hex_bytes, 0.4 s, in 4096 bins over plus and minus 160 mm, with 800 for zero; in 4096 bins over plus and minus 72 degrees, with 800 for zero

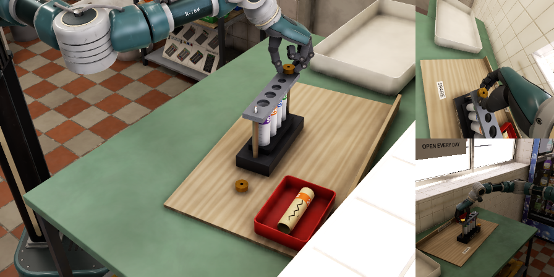R 148 569 979, -1 100 -1, 98 1 22, 20, tips 15 29 124, 24 64 125, 7 65 125, -10 40 61, -21 40 55. Base. Camera 748, -3 61 79, 100 5 0

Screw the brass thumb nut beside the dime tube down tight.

7FD807801804800CE4F1980080080080080080080080080080280A7D97F880A7E1800800800
